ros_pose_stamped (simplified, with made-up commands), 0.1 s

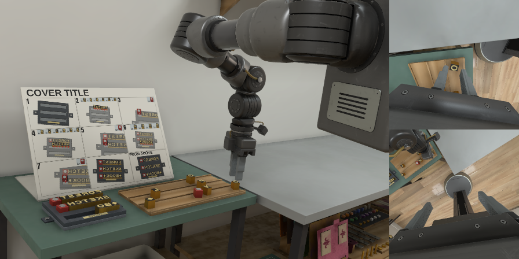R 318 6 451, 0 0 -100, 0 -100 0, 110. L 513 122 55, 0 0 -100, -100 3 0, 29. Camera -509 710 430, 90 -39 -21, -37 -92 10
right_pose: {position: {x: 0.3175, y: 0.0061, z: 0.4509}, orientation: {x: -1.000, y: 0.001, z: 0.000, w: 0.001}}
right_gripper: {position: 0.1100}
left_pose: {position: {x: 0.5132, y: 0.1217, z: 0.0547}, orientation: {x: 0.697, y: -0.717, z: -0.001, w: 0.001}}
left_gripper: {position: 0.0290}

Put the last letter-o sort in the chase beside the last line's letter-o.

right_pose: {position: {x: 0.3170, y: 0.0075, z: 0.4511}, orientation: {x: -1.000, y: 0.001, z: 0.000, w: 0.000}}
left_pose: {position: {x: 0.5127, y: 0.1228, z: 0.0547}, orientation: {x: 0.697, y: -0.717, z: 0.000, w: 0.002}}
